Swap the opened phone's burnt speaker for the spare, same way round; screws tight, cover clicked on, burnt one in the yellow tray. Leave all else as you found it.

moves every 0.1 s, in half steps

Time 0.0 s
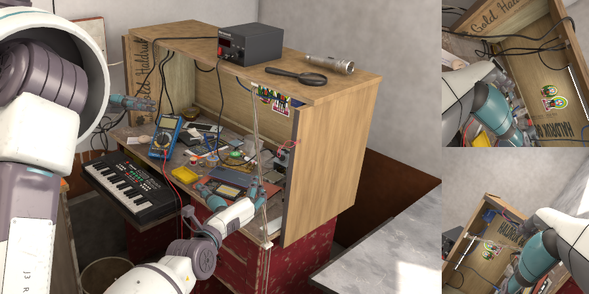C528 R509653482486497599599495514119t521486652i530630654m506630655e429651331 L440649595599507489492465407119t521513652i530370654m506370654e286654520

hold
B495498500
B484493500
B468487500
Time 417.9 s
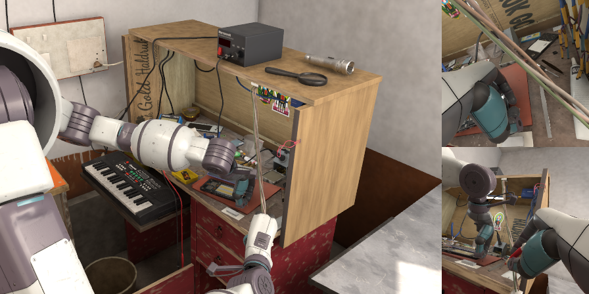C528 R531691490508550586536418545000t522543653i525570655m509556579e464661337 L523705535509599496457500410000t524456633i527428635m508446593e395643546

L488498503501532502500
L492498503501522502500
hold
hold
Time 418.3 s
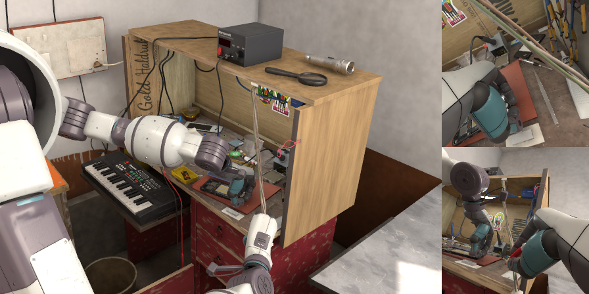C528 R531691490508550586536418545000t522543653i525570655m509556579e464661337 L521705535507600496443501418000t524456633i527428635m508446593e392641550

hold
L501494502501520502500e494482520
L501488502504542502500
L501484502505554504500
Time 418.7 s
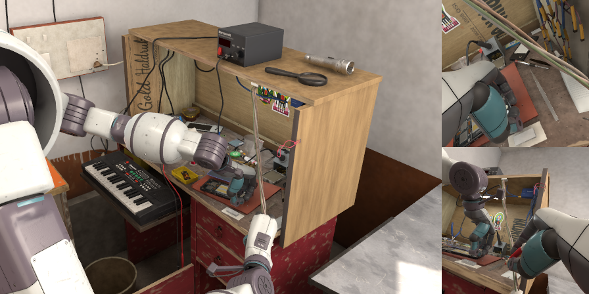C528 R531691490508550586536418545000t522543653i525570655m509556579e464661337 L522704535506600497433501426000t524456633i527428635m508446593e390638554

L501486497505554504500e485460539
L502484499505554504500
L502482503507552503500
L500482512512546497500
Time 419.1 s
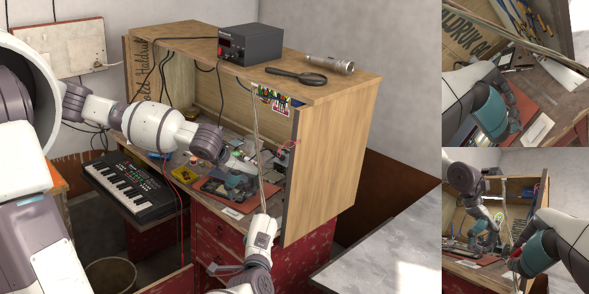C528 R531691490508550586536418545000t522543653i525570655m509556579e464661338 L522701535502600499412501452000t524456633i527428635m508446593e388630561

L500476519520538487500
L501472531528528477500
L503468534535522470500e455500515
L507472529538520466500e454512506
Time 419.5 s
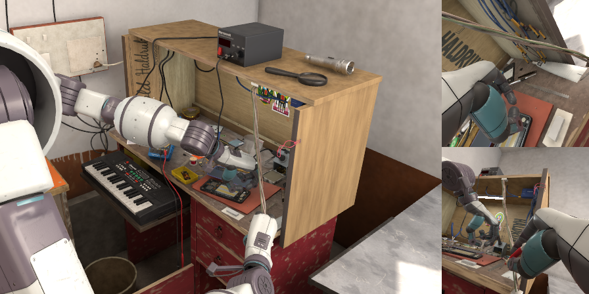C528 R531691490508550586536418545000t522543653i525570655m509556579e464661338 L522696541513598514404517476000t524455633i527428635m508446593e381627565

L512472518536520464500e457526497
L517478511536518464500e462538486
L520476506539518465500
L522476505539518465500
